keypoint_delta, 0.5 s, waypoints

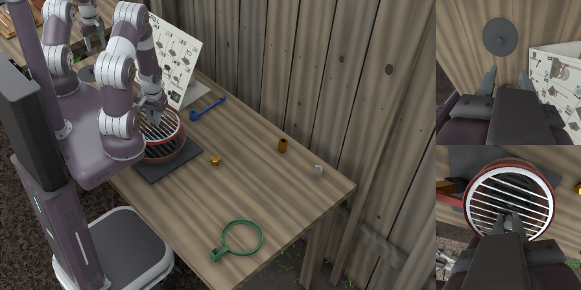R -234 1275 1335, -4 100 4, 95 5 -32, 19. L -517 1268 1778, 0 100 -1, 89 0 45, 50. Base. Camera 1427, 0 73 69, 100 0 0

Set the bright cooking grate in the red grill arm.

R499505500518501497482499509 L500500500 B500500500
